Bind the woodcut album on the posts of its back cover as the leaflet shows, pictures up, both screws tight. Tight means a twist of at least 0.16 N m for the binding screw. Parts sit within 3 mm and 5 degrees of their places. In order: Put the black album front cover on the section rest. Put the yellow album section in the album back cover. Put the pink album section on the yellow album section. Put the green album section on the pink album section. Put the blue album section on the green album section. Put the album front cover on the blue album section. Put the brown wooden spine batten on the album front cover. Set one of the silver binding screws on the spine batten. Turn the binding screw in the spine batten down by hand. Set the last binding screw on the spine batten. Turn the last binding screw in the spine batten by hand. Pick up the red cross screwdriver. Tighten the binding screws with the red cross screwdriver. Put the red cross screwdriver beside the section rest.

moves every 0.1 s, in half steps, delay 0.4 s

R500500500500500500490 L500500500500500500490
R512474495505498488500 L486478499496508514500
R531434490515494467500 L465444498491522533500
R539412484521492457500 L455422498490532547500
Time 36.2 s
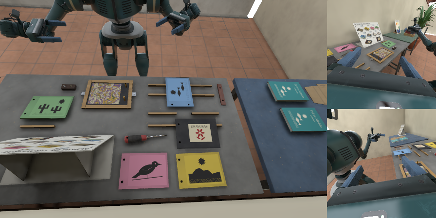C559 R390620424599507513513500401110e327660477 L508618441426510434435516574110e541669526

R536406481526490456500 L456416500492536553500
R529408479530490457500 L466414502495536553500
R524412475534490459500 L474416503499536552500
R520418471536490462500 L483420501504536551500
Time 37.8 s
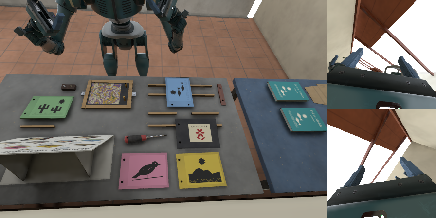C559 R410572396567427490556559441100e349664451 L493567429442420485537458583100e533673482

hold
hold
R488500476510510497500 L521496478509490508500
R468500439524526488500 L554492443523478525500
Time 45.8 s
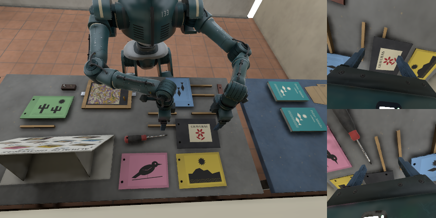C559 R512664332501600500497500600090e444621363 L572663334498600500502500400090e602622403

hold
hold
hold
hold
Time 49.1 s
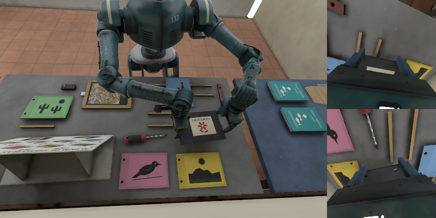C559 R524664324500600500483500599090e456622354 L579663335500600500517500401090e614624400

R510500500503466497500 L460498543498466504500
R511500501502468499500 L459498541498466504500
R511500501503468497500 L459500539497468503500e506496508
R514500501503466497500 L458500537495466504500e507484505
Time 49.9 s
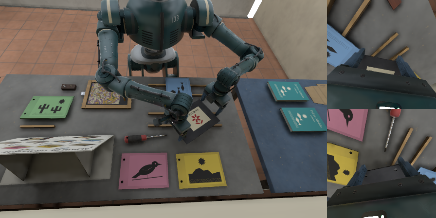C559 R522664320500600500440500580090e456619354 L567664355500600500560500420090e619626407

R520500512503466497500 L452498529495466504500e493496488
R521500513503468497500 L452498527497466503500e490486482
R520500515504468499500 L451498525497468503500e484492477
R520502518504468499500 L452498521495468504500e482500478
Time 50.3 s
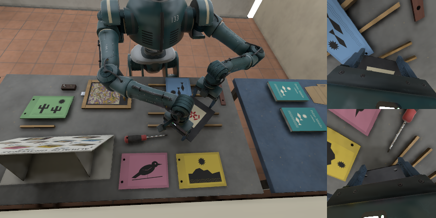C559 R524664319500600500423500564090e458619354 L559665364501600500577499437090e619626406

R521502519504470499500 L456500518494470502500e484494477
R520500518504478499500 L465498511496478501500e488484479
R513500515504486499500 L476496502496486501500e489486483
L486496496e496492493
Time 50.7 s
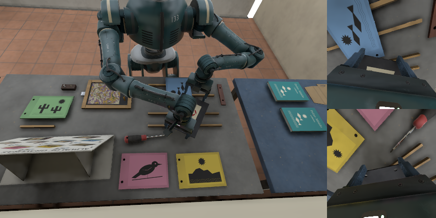C559 R526665319500600500410500543090e460618355 L550665372500600500590500457090e617625403

R509500514
L496496493497498503500
hold
L497498490
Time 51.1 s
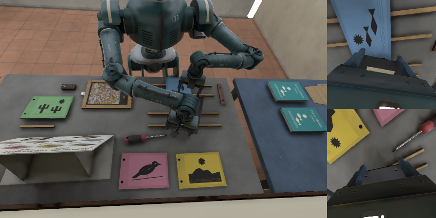C559 R528665320500600500404500528091e462618355 L543665376500600500596499472090e614623399

R506498511503500497500 L497498490494500502500 B499500501
B494504510
B486511526
B477518543
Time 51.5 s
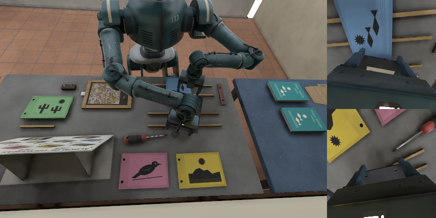C559 R528665320500600500404500526091e463618355 L543665377500600500596500474090e614623399

B470522556
B466524563
B466524562
R505500512 B470522555
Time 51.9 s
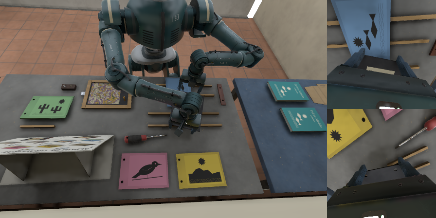C559 R534665324500600500403500523091e467618357 L546665381500600500597500477090e617623406

B478517543
B487510526
hold
hold
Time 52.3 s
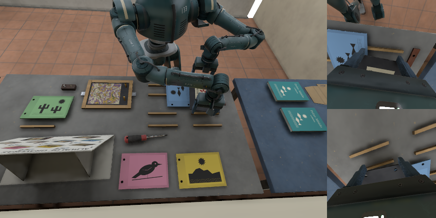C559 R563665348500600500400500506091e492618368 L565665406500600499600500494090e630623443

L500496487
hold
hold
hold
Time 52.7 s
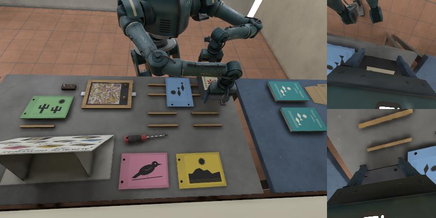C559 R576665362500600500400500497091e503618376 L573665420500600499600500503090e634623462

hold
R504508515 L502506490
R507518515 L504516492
R508532516 L505528491
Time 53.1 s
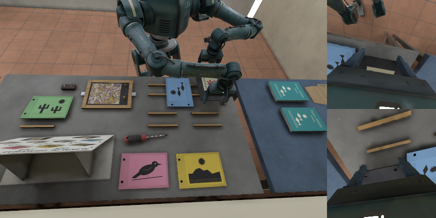C559 R576665361500600500400500497091e502618375 L573665419500600500600500503090e634623461

R511540517 L508538491
R512542518 L508538491
R510536518 L507532489
R506526516 L503524487
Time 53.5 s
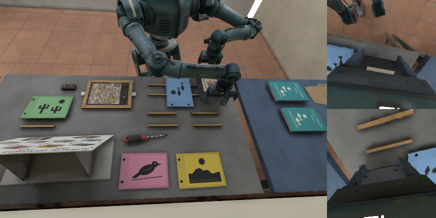C559 R576668361500600500400500497091e503619375 L573668419500600500600500503090e634624462

R506518516 L501514489
R506512516 L501508489
R504508517 L501504489
hold
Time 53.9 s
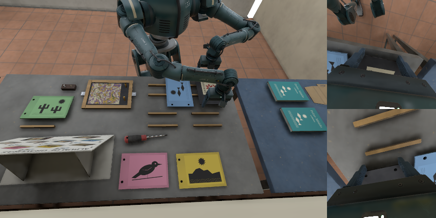C559 R577676362500600500400500497091e504623377 L574676420500600500600500503090e635628465

hold
hold
R504504515 L500502487
R504506515 L500504487
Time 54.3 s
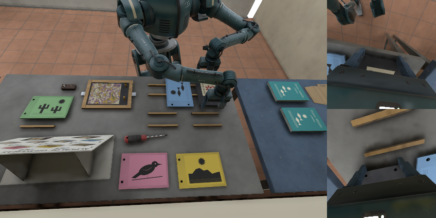C559 R577678362500600500400500497091e504624377 L574678420500600500600500503090e634629465

R505506512 L501504489
R505504509 L501504494
R505504503 L500502500
R506500498 L499500506
R504492492 L499492508
R500480490 L500482510
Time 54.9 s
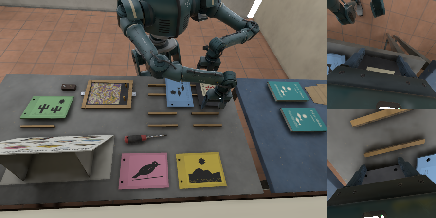C559 R577678362499600500400499497090e505624378 L574678420500600499600500503090e634629466

R499462496 L499464506
R496448498500502500500 L498448501
R476448499500508500500 L497446503500504500500
R450456499500516500513 L497454503502510499500
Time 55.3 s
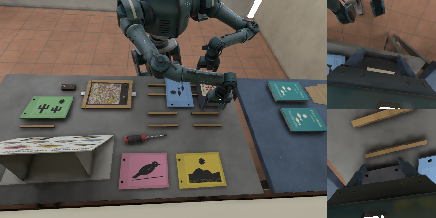C559 R578678361500600502400500497090e505624378 L574678421500600498600500503090e635629467

R418472498501526502500e416500458 L495470504502516499500
R389488498501536502500e391510455 L495484504500522500500
R374500498501540502500e376520462 L495494507500524500500
R369502499501542502500e372518473 L495498509502526499500
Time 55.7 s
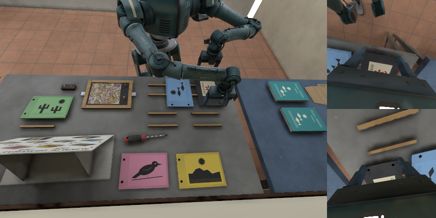C559 R576668361501600502400501499090e503620376 L574668422500600497600500502090e636625466

R368502500501544502500 L495498509502526499500
R368502500501544502500 L495498507502526499500
R368502500501542502500 L494498508500524500500
R367502498501542502500 L494498508500524500500
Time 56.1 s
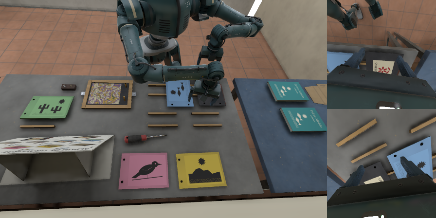C559 R555664360501600501403501523103e481622367 L573664423500600497599500487090e636623465

R369502499501542502500 L495498509500526500500
R369502499501544502500 L495498509502526499500
R369502499501544502500 L495498507502526499500
R368502500501542502500 L495498507500526500500
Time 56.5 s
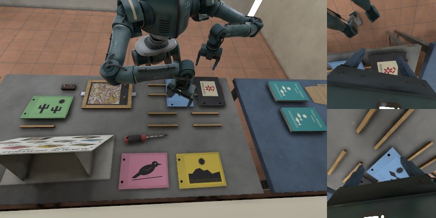C559 R526664361501600501415501553103e453624366 L572663425500600498595499468090e636622464

R368502500501542502500 L494498508500526500500
R369502499501542502500 L494496508502524499500e502490496
R369500499501542502500 L494496508502524499500
R369500499501542502500 L494498508501526502500
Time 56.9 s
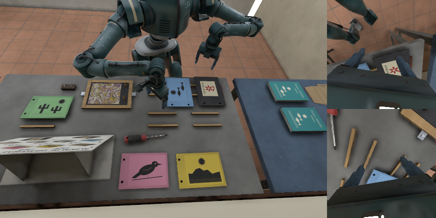C559 R498664361501600500436501577103e426623375 L571663427500600499587499450090e635622464

R372500499501542502500 L495498509501526502500
R371500497500542500500 L496498508500526500500
R369502499500542500500e459452596 L495498507500526500500
R369502499501542502500 L495498507502524499500
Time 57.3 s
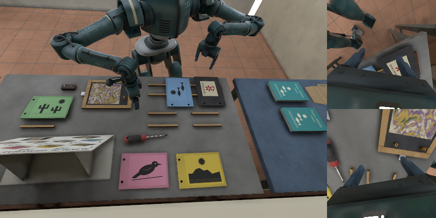C559 R470665361501600500463500593103e403614394 L570662428501600499576499435090e635621463

R377500498500542500500 L494498508502524499500
R385500499498538501500 L495498507500522500500
R412500500500528503500 L497498505500518500500
R443500500501518502500 L498498504500512500500
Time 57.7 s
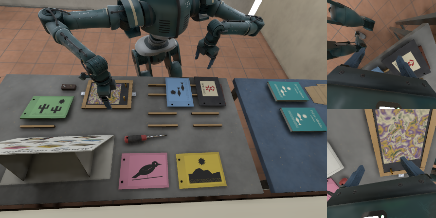C559 R442665361501600500494500600103e391602415 L569662430500600499562500421090e635621463

R473500499 L498500501
R492500499
R500500500498502501500
hold
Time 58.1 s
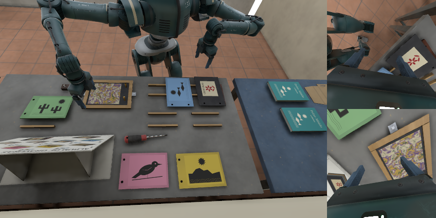C559 R418665361501600500521500598103e388596428 L568661432500600500548500412090e635620463

R500500500500500500500
hold
hold
B501500501
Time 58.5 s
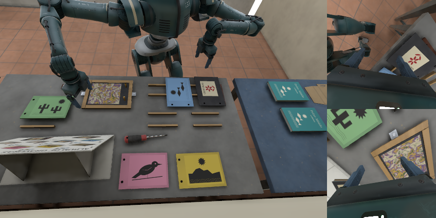C559 R415665361501600500525500597103e388595430 L568661432500600500546500411090e635620462

B506504509
B515512525
B525521542
B532528555
B536532561
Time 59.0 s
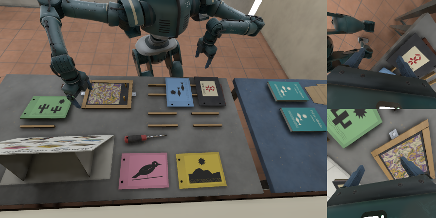C559 R415665361501600500524500597103e388595429 L568661432500600500547500411090e635620462

B536532561
B532529555
B525522544
B516514528
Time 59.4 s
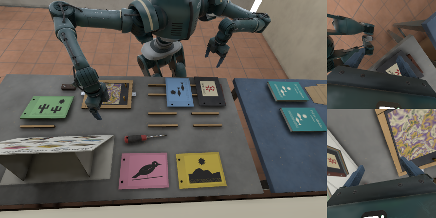C559 R446665344501600500511500599103e406595412 L587661435500600500558500418090e648620472

B506505511
hold
hold
hold
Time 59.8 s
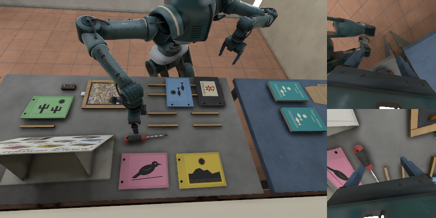C559 R483664330500600500496500600103e436595390 L610662442500600500570500428090e664620489

hold
hold
hold
R516500484 L503500497
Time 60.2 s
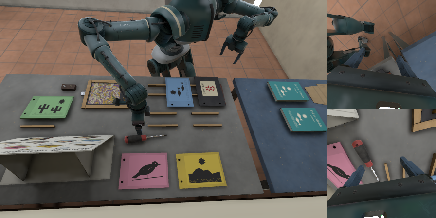C559 R484665330501600500495500600103e439595388 L610661442500600500570500429090e666620491

R536500465 L508500494
R560500440 L514500486
R579500420 L518500480
R591500409 L519500479
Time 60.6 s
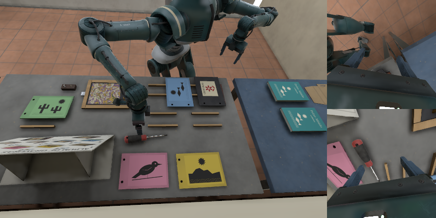C559 R485665329501600500495500600103e439595388 L610661442500600500570500429090e666620491

R594500407498500501500 L520500481
R594498407 L520500481
R594498407 L520500481
R594498407e627534431 L519500479
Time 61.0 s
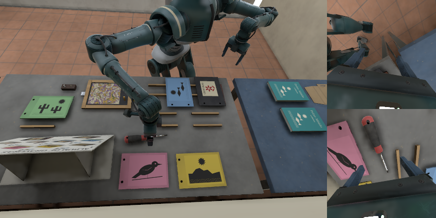C559 R499664315501600501495499600103e447602374 L613661439500600500570500429090e666620491

R589496413 L519500479
R568494431 L514500486
R544498453 L511500491
R521498475 L505498496
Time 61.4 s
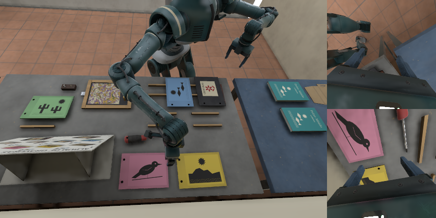C559 R519664295501600501496499600103e469616355 L618661434500600500570500429090e666620491

hold
hold
R499500498
hold
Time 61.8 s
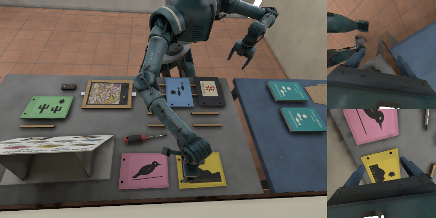C559 R532664282501600501496499600103e492618346 L620661431500600500570500429090e666620490

R500502500
R500512500
R500524497498498501500
R502542496
R502556496500498500500
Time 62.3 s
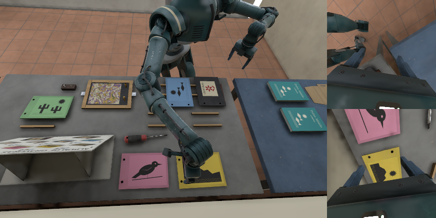C559 R532664282501600500496500600103e493617345 L620661431500600500570500429090e666620490

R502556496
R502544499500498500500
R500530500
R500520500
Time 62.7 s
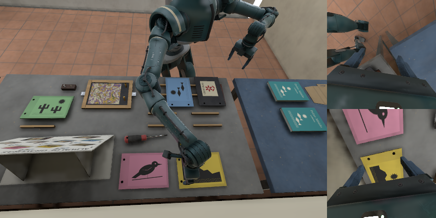C559 R532671281500600500495500600103e494619346 L620661432500600500570500429090e666620490

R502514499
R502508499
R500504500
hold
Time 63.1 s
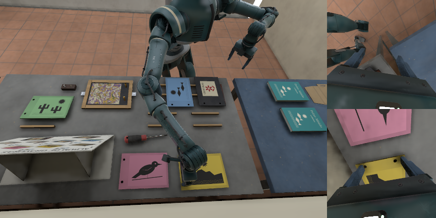C559 R532680281500600500493500600103e495623346 L620661432500600500570500429090e666620490

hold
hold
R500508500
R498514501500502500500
